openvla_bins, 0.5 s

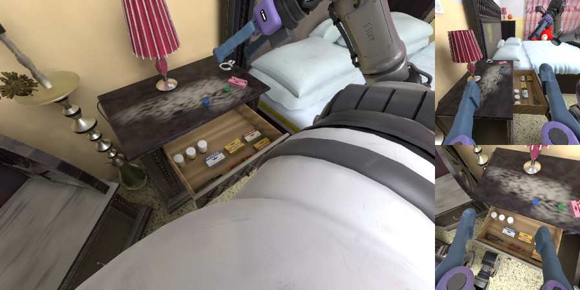R 42 -213 387, -62 20 76, 67 -39 64, 100. L -412 -74 289, 76 -48 44, 64 45 -62, 100. Camera 648, 0 -59 -81

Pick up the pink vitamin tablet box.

137 115 174 137 126 120 255 128 128 128 128 128 128 255
